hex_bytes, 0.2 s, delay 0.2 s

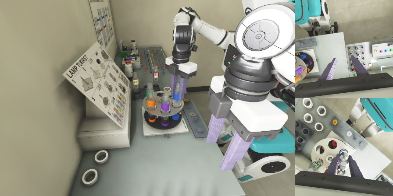R 120 371 532, 0 100 1, 57 1 -82, 37. L 154 301 198, 0 100 0, 8 0 -100, 60. Base. Camera 547, -3 58 81, 100 5 0

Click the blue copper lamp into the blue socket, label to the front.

7FE804854800800800FFF80080080080080080087F800800800
